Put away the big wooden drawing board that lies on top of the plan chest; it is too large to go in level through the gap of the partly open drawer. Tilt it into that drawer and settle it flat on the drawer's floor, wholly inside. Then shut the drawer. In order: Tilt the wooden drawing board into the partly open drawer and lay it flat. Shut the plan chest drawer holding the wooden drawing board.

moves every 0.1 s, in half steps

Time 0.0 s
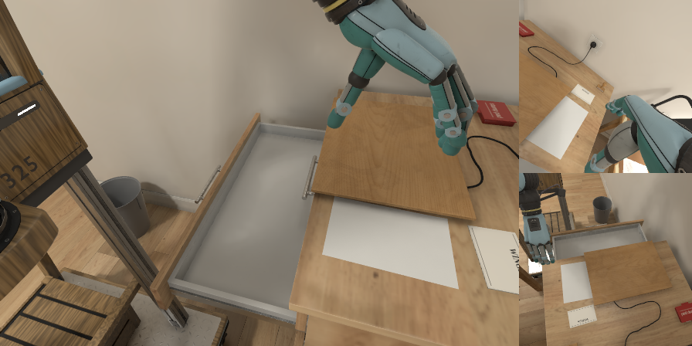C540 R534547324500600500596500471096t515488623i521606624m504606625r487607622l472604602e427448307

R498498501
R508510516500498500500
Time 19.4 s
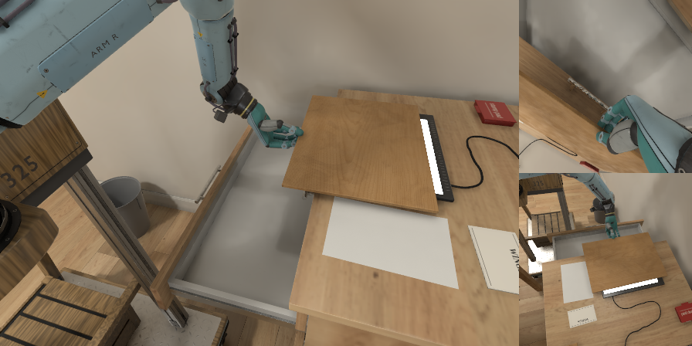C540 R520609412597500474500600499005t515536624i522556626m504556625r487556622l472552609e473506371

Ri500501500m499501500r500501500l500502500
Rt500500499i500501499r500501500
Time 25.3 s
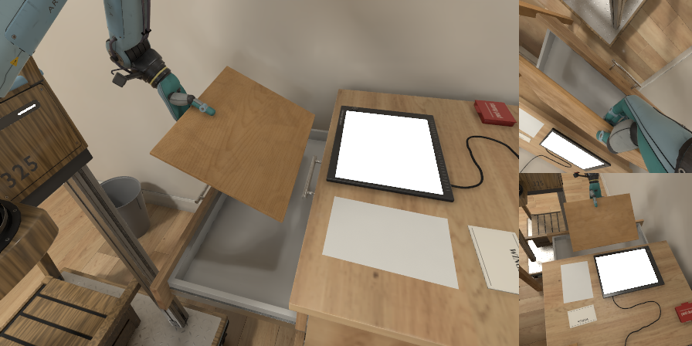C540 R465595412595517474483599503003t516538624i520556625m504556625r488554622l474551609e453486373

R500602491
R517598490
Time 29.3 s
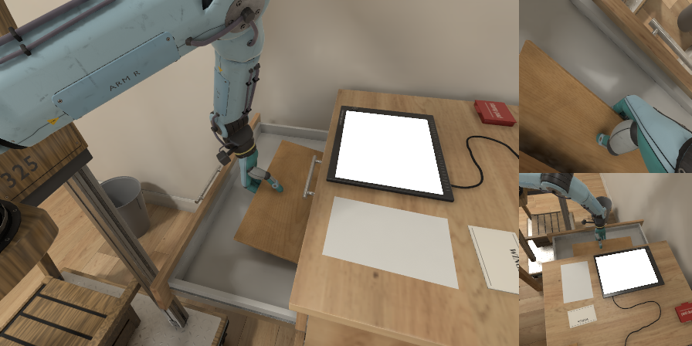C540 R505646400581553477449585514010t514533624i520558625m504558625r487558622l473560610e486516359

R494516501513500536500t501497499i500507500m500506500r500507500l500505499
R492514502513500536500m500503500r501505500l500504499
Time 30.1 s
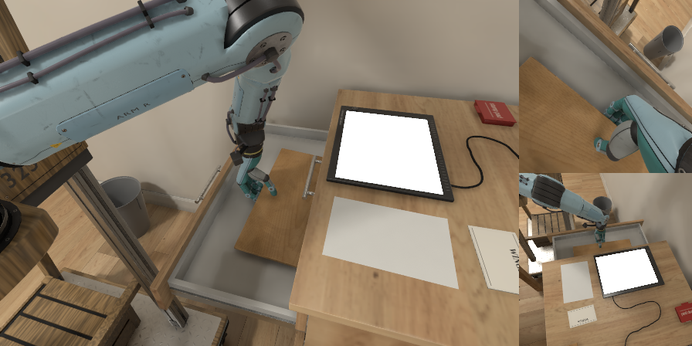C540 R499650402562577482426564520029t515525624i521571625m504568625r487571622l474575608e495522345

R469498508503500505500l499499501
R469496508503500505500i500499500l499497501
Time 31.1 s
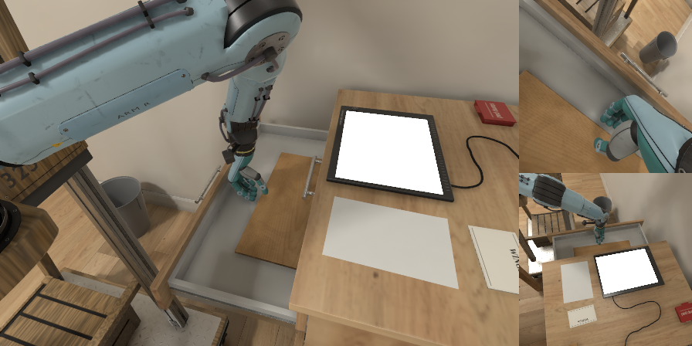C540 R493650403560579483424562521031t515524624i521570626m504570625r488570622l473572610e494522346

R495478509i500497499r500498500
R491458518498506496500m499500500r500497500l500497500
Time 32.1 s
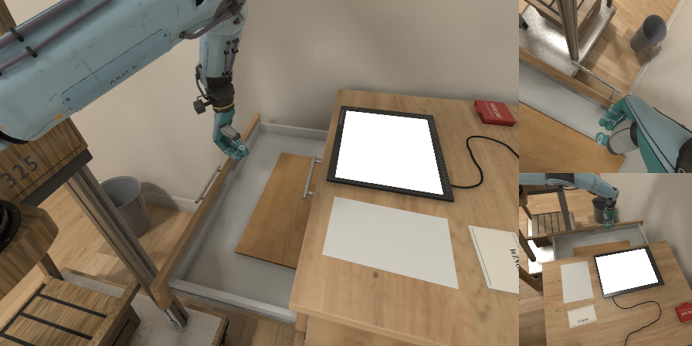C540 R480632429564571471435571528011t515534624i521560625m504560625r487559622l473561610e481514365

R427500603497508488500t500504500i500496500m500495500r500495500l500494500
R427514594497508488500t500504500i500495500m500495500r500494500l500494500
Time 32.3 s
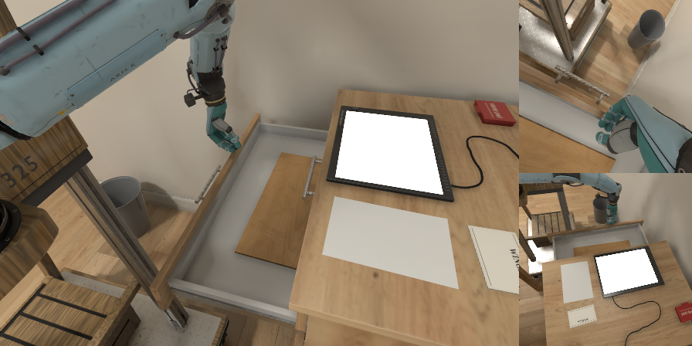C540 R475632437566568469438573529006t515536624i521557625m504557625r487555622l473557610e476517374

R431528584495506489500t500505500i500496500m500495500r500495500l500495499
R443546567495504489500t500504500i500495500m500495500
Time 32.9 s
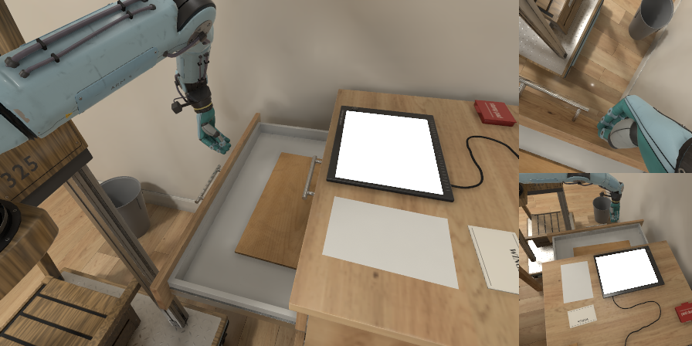C540 R466645449571561464446579527000t514545623i522552625m504550625r488551622l473553609e463530391

R542534487497500495500t502517493i499489496m500495498
R561518480497500495500t501506498i498495498m500498500
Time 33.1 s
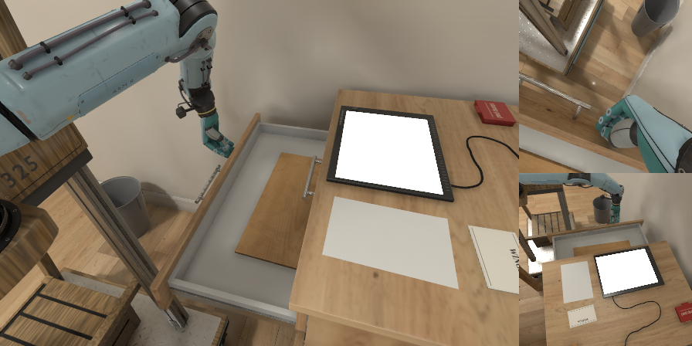C540 R470647448572559463447580527000t514548622i524550625m504551625r488551622l473553609e464533391

R575508476t500497501i497500500m500499500
R593502472499500494500t501498500m500500501r500496500l500496500
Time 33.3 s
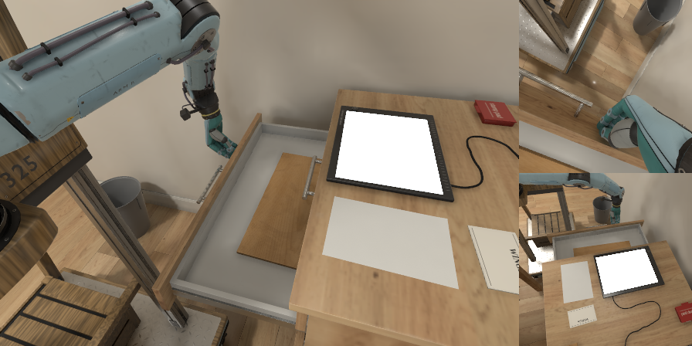C540 R473648447572559464447581526000t514547623i522553626m504551624r487551622l473553609e465534390

R618502464t501502499i499496499m500499500r500499499
R628502462497502493500r500498499
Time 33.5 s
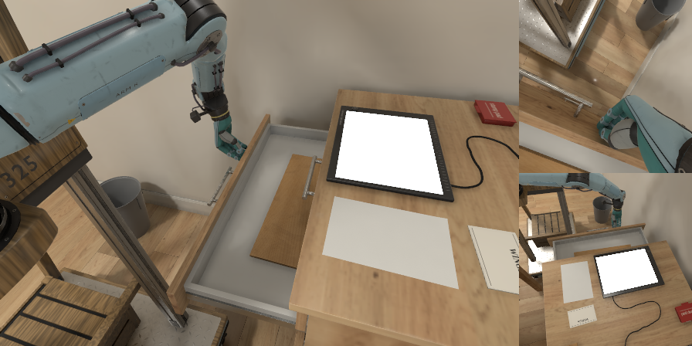C540 R482648444573558464448581526000t514546623i522552626m504551625r487551622l473550609e468534388

R630500461497502493500t502504499i498495498
R629500459r500499500
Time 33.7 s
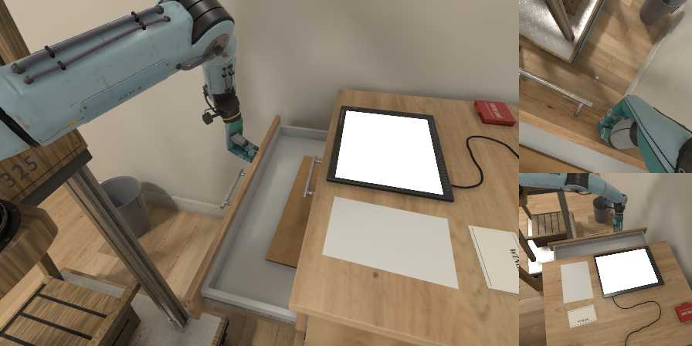C540 R492648442574557463449582525000t514546623i521552626m504551624r487551621l473549609e471535385

R629500459497502495500i499495498
R629500459497502493500
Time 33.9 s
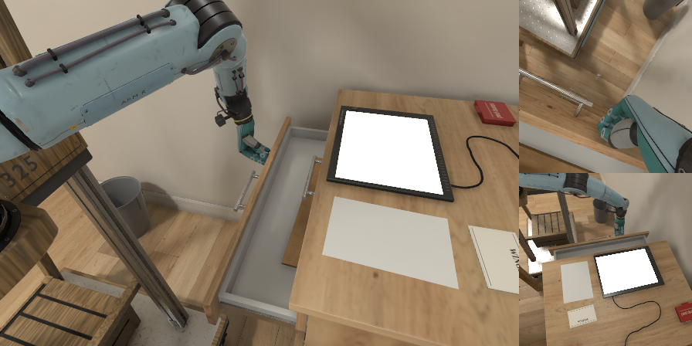C540 R499648439574556463450583525000t514546623i521553626m504551624r487551621l473549609e475535382

R629500459497502493500
R629500459497502493500
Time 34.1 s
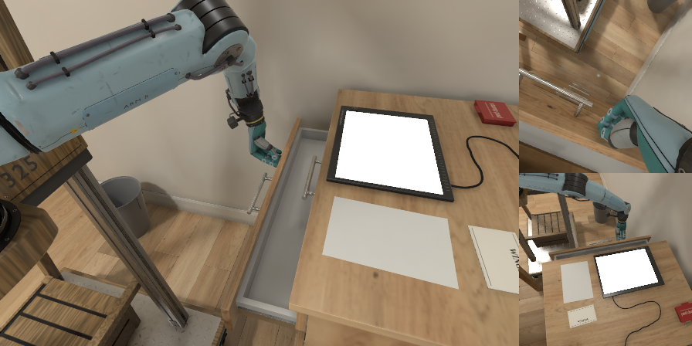C540 R510648436575554462451584524000t514546623i522553626m504551624r487550621l473549609e477537379

R629498459497502493500
R625498461
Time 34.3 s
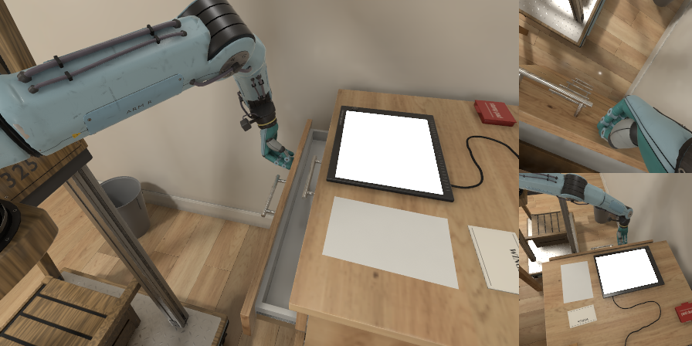C540 R520648433576553462453585523000t514546623i522553626m504551624r487550621l473549609e480539377

R619498461497502495500
R607498465
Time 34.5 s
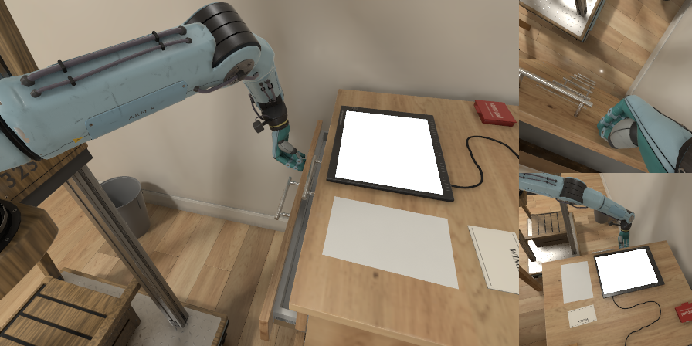C540 R528648431576552462453586523000t514546623i522553626m504551624r487550621l473549609e482541374

R596498468499502494500
R580498473
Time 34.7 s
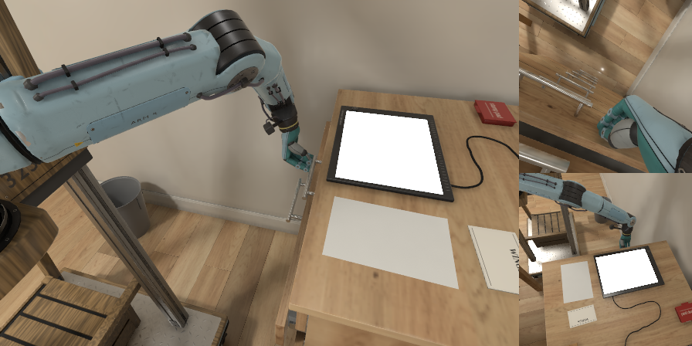C540 R535649429577551462454586523000t514546623i522553626m504551624r487550621l473549609e484543373

R568496476
R559496479l499501501
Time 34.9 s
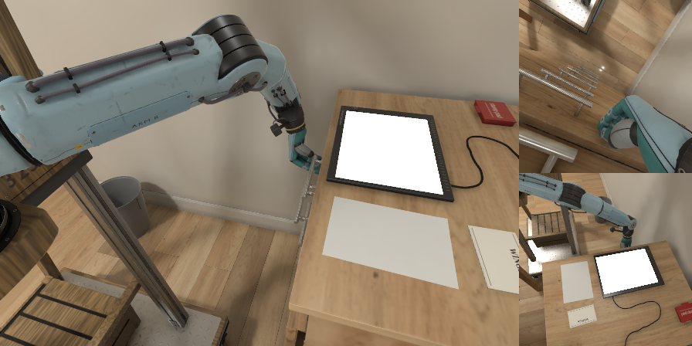C540 R540648427577550462455586523000t514546623i522553626m504551624r487550621l473549609e485544371

R551496481t502505499i499494498m501498500l499504500
R540496486
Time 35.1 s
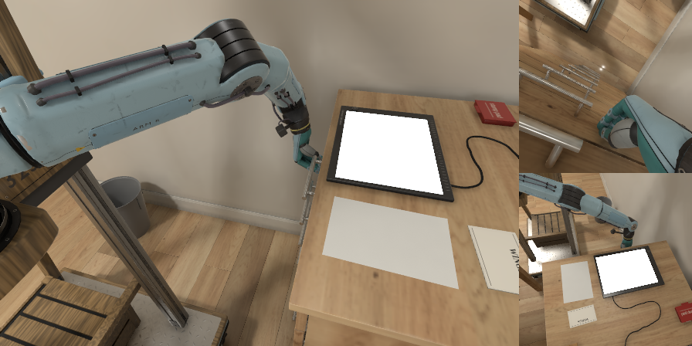C540 R542649426577551462455586523000t514546623i522553626m504551624r488550621l472551609e486545371

R532496487t502507498i499493498
R529496486499502498500t502508497i499492497m500497500
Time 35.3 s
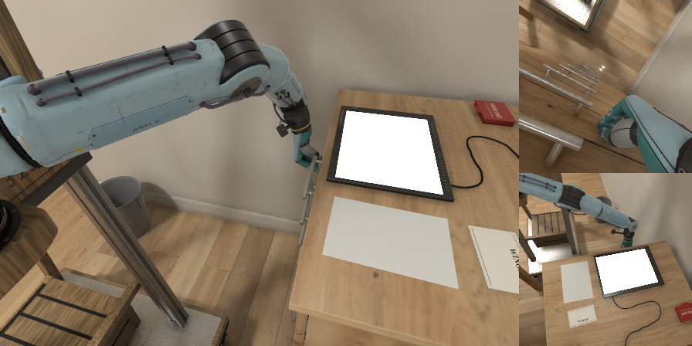C540 R543648426577551462454586522000t514547623i522553626m504551624r488550621l472553609e486546370

Rt501505498i499493497m500498500l500496500
Rt501502499i499494498
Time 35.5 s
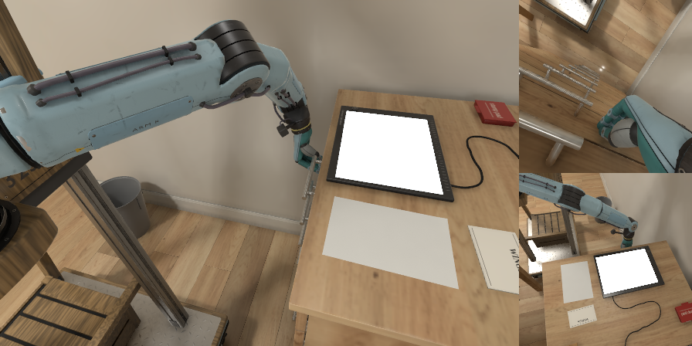C540 R543648426577551462454586522000t514547623i522553626m504551624r487550621l472551609e486546370

hold
hold
R522496490
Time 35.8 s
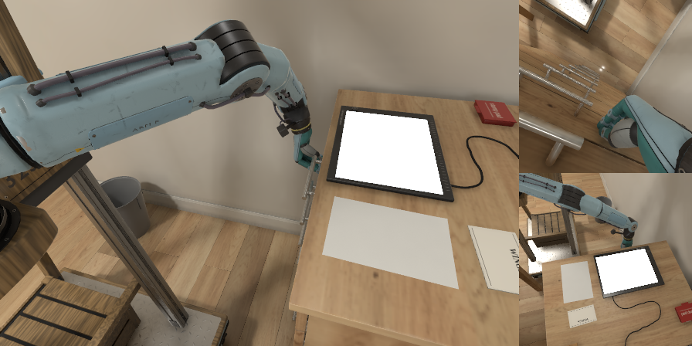C540 R543648426577551462454586522000t514547623i522553626m504551624r487550621l472549609e486546370

R512494492
R495492498t501500500i499496498m500500501r500502500l500503501
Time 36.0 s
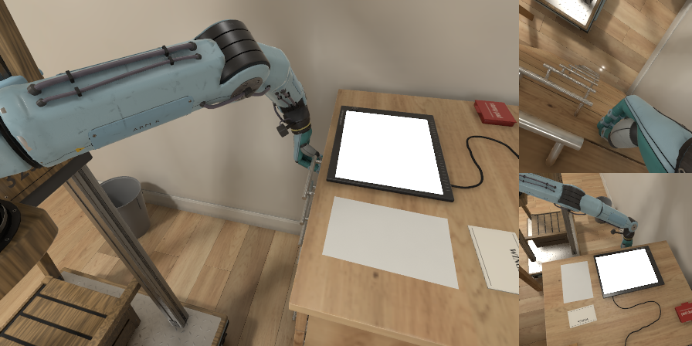C540 R543648426577551462454586522000t514546623i521553626m504551624r487551621l472549609e486546370

R473490504t501496501i499498499m500501501l499504501
R446484512t501491501i500506500m500505500r500506500l500507500
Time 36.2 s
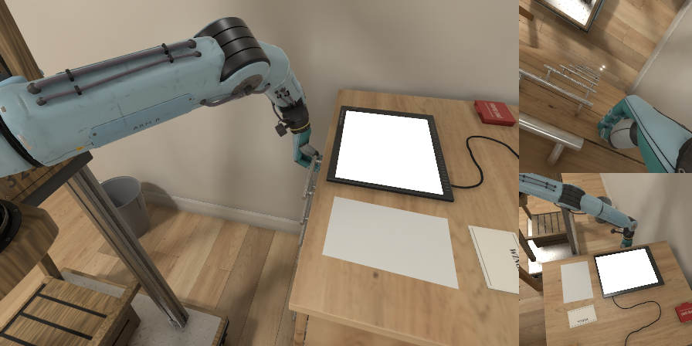C540 R541648426577550461455587523000t514544623i521553626m504552625r487552621l472552610e486545370

R422478522t501495501i500501499m500502500r500503500
R408468526t501493501i500503499m500505500r500505500l500505500
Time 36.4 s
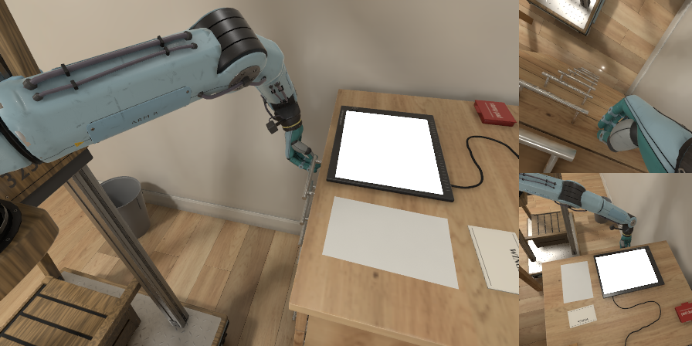C540 R535646428577550461456587523000t515540624i521555625m504555625r487555621l472556609e485542372

R406460527t500497501m500502501r500502500l500504500
R408454526t500494500i500505500m500505500r500505500l500506500
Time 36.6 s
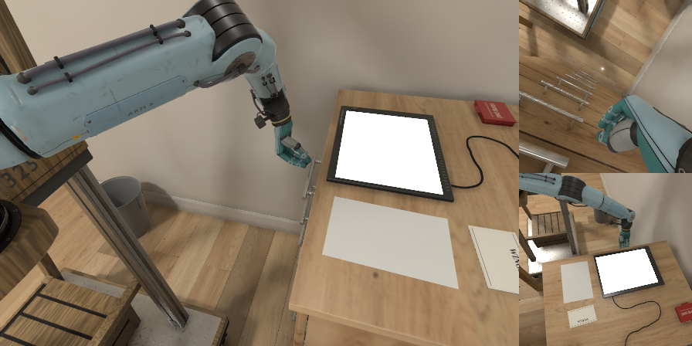C540 R527643431578550461456587523004t515537624i521556625m504557625r487557621l472558609e483538373

R413450526t500498500i500502500m500502500r500502500l500503500
R420450522t500496500i500504501m500504500r500504500l500505500
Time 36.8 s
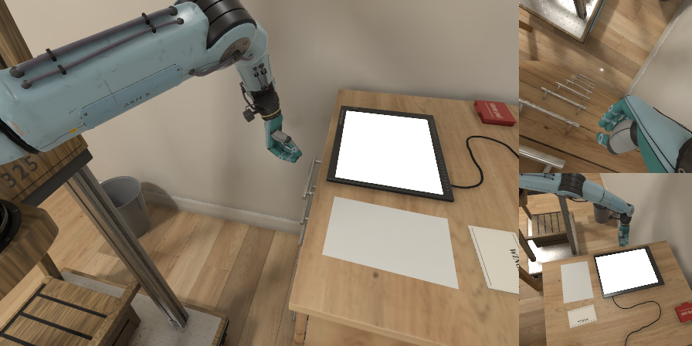C540 R520639433577550461455587523009t515535624i521559625m504559625r487559621l472561609e481533375

R431456517t500499500i500501500m500501500r500501500l500502500
R449466513t500495500i500504500m500505500r500505500l500505500
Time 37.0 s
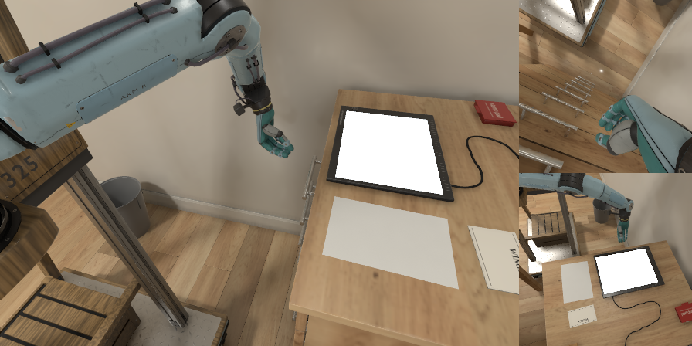C540 R514636434577550461455587523011t515534624i521560625m504560625r487561621l472563609e479529376

R463476511t500493500i500507500m500507500r500507500l500507500
R478486506t500490500i500510500m500510500r500510500l500510500
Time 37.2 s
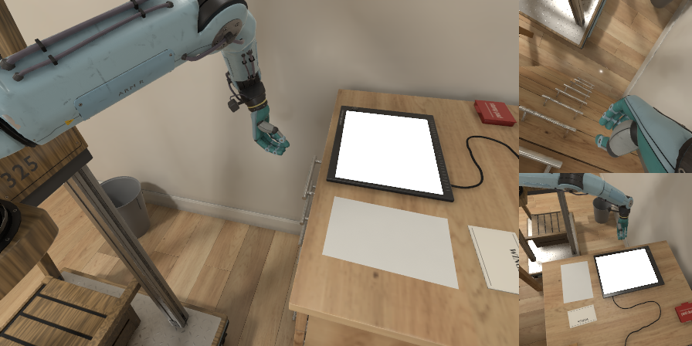C540 R511634436577550461456587523020t515530624i521564625m504565625r487565621l472567609e477527377

Rt500489500i500511500m500511500r500511500l500511500
Rt500488500i500511500m500511500r500511500l500511500
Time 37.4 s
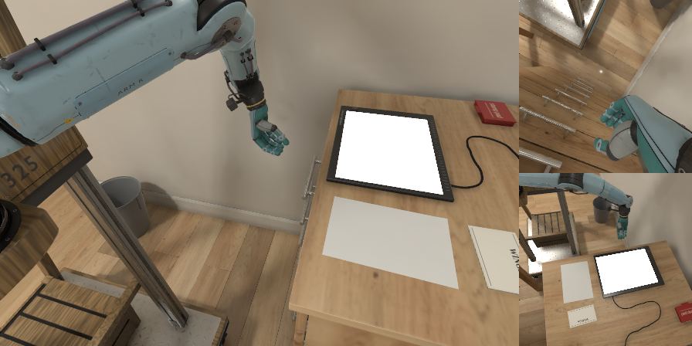C540 R511633436577550461455587523033t515523624i521571625m504571625r487572621l472574609e477527377

Ri500508500m500508500
Ri500505500
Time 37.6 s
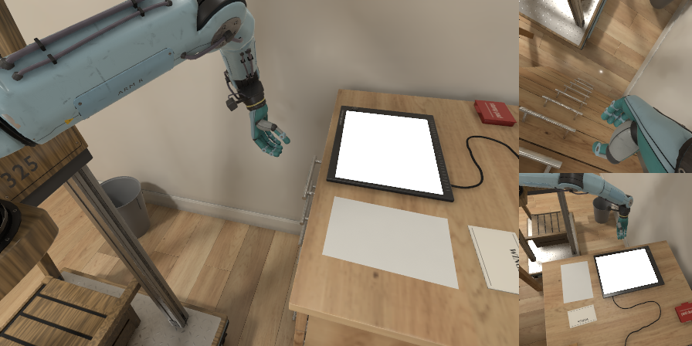C540 R511633436577550461455587523044t515517624i521576625m504577625r487577621l473579609e477527377

hold
hold
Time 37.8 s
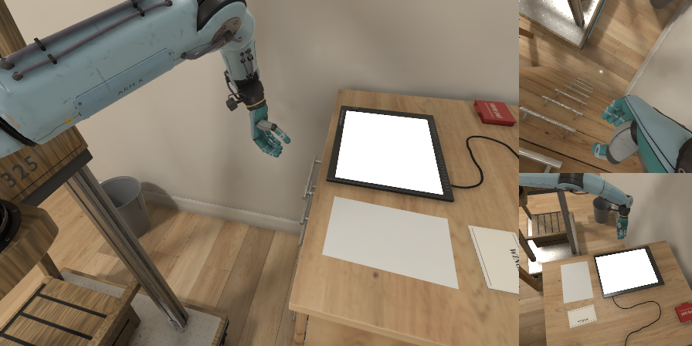C540 R511633436577550461455587523046t515516624i521578625m504578625r487578621l473580609e477527377

hold
hold
